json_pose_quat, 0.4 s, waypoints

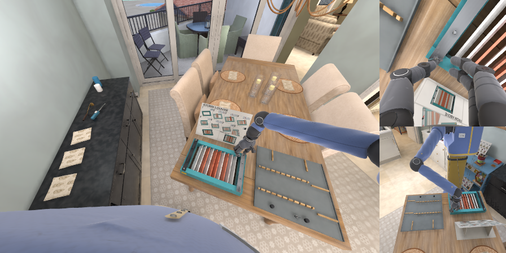R 731 -173 95, 0 -1 -100, -52 85 -1, 31, tips 0 -27 176, 15 27 178, -15 26 178. Base. Camera 132 23 975, 61 23 -76, 35 -94 0
{"arm": {"position": [0.731, -0.173, 0.095], "rotation": [0.001, -0.270, 0.963, -0.005], "gripper": 0.031, "thumb": [0.000, -0.027, 0.176], "index": [0.015, 0.027, 0.178], "middle": [-0.015, 0.026, 0.178]}, "base": [0.000, 0.000, 0.000]}

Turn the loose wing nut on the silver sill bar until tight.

{"arm": {"position": [0.697, -0.183, 0.094], "rotation": [0.000, -0.270, 0.963, -0.004], "gripper": 0.032, "thumb": [0.000, -0.029, 0.177]}}
